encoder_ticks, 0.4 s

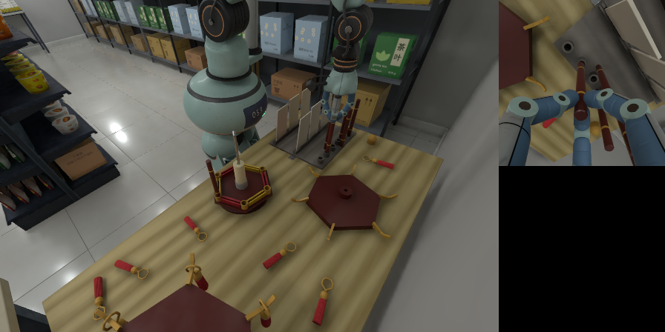R joints -4 26 129 -1 21 -100, 373 25 163, 0 0 -100, -26 97 0, 7, tips 0 -12 146, 9 6 146, -11 6 146. Torso joints 318. Base. Camera 544 -612 562, -47 55 -69, 81 58 -8
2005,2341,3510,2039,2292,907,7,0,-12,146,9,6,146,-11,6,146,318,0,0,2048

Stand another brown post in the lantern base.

2101,2236,3594,2059,2313,833,0,0,0,139,-8,-4,135,4,-3,136,318,0,0,2048
